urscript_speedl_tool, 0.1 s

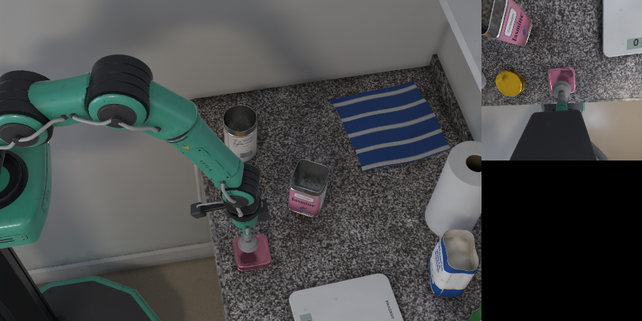R -2 1357 678, 5 100 6, 17 5 -98, 40. Camera 2327, -1 84 55, 100 1 0

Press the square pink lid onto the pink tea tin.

speedl(in_tool([0.000, 0.000, 0.000, 0.00, 0.00, 0.00]), a=5)
rq_move(0)
